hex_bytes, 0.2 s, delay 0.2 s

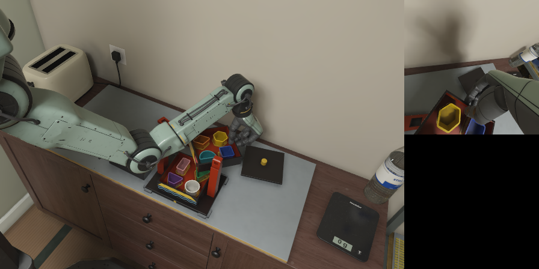R 179 853 786, -35 93 -8, 91 36 22, 1, tips 19 45 148, 31 64 150, 8 66 149, -14 52 67. Base. Camera 1798, 5 72 69, 100 -7 0

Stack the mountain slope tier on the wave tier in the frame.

8EC7CA81B80675A644FFF800800800800800800800800800800800800800800800
